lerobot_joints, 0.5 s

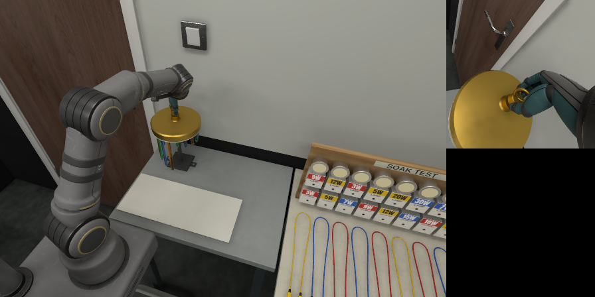R joints 18 21 11 90 31 44 -58, 565 3 265, 0 3 -100, 85 53 2, 16, tips 13 24 104, 20 54 105, 5 51 105. Torso joints 579. Base. Camera -151 -391 847, 69 21 -69, 30 -95 1
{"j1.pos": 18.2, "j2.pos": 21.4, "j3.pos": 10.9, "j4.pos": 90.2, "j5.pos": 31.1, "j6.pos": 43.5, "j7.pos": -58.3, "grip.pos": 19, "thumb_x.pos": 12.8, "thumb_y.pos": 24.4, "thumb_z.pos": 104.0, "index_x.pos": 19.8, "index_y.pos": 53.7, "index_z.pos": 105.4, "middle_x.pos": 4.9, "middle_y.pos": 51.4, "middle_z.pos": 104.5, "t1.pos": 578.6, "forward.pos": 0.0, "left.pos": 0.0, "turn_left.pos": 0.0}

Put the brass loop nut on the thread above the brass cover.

{"j1.pos": -6.9, "j2.pos": 14.4, "j3.pos": -8.6, "j4.pos": 100.1, "j5.pos": 0.4, "j6.pos": 27.5, "j7.pos": 5.5, "grip.pos": 1, "thumb_x.pos": 14.6, "thumb_y.pos": 44.3, "thumb_z.pos": 97.1, "index_x.pos": 18.1, "index_y.pos": 43.1, "index_z.pos": 102.1, "middle_x.pos": 5.3, "middle_y.pos": 43.2, "middle_z.pos": 101.2, "t1.pos": 578.3, "forward.pos": -0.2, "left.pos": 0.0, "turn_left.pos": 0.0}
